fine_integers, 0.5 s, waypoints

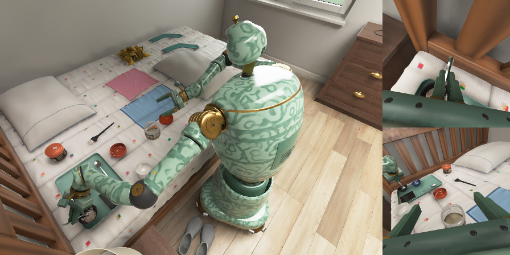R 502 213 211, 35 88 -32, 93 -37 0, 110. L 302 801 88, -25 62 -75, 93 37 -1, 7. Base. Camera -158 587 923, 48 -44 -76, -65 -76 2
50197,21286,21111,-17609,-11860,-12669,10982,30155,80106,8802,-14038,-20551,-5247,662,0,0,0

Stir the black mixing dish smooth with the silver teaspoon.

50226,21267,21096,-17618,-11857,-12675,10982,27505,78883,9447,-9834,-21212,-4425,0,-4,0,3
